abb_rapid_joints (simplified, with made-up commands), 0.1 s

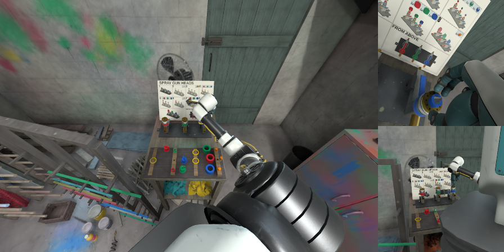R joints 15 39 90 9 -83 52, 471 -541 975, 0 -1 -100, 59 -81 0, 30, tips 15 24 124, 24 69 125, 6 70 125, -10 40 66, -22 39 60. Torso joints 433. Base. Head -40 45. Camera 55 -57 1538, 54 -45 -71, -64 -77 0
MoveAbsJ [15.3,38.7,90.3,8.7,-82.7,51.5], v10, fine, tool0;
g_MoveTo 30.3;
Set_thumb [14.8,24.1,124.3];
Set_index [23.8,69.2,125.3];
Set_middle [6.5,69.6,125.2];
Set_ring [-9.8,40.0,65.8];
Set_little [-21.6,38.6,59.7];
Set_torso [433.0];
Set_base [0.0,0.0,0.0];
Set_head [-39.7,45.3];

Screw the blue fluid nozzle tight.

MoveAbsJ [8.7,48.1,93.6,26.8,-70.4,36.6], v800, fine, tool0;
g_MoveTo 30.1;
Set_thumb [14.4,23.8,124.3];
Set_index [23.7,69.0,125.9];
Set_middle [6.3,69.8,125.3];
Set_ring [-9.8,39.9,65.5];
Set_little [-21.3,38.6,59.7];
Set_base [-0.2,0.0,0.0];
